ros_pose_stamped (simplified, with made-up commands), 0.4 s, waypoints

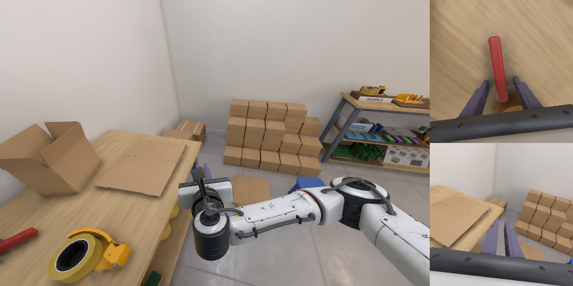R 486 73 206, 90 21 -39, 23 -97 0, 14. L 248 723 18, 0 0 -100, -74 -68 0, 60. Base. Camera 155 6 589, 78 5 -63, 7 -100 0
right_pose: {position: {x: 0.4863, y: 0.0729, z: 0.2065}, orientation: {x: -0.827, y: -0.096, z: -0.550, w: 0.063}}
right_gripper: {position: 0.0144}
left_pose: {position: {x: 0.2485, y: 0.7230, z: 0.0176}, orientation: {x: -0.916, y: 0.401, z: -0.001, w: 0.001}}
left_gripper: {position: 0.0597}
base: {forward: 0.0000, left: 0.0000, turn_left: 0.000}

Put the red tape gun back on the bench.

left_pose: {position: {x: 0.2482, y: 0.7229, z: 0.0175}, orientation: {x: -0.915, y: 0.402, z: 0.006, w: 0.006}}
left_gripper: {position: 0.0197}
base: {forward: 0.0001, left: -0.0001, turn_left: 0.000}
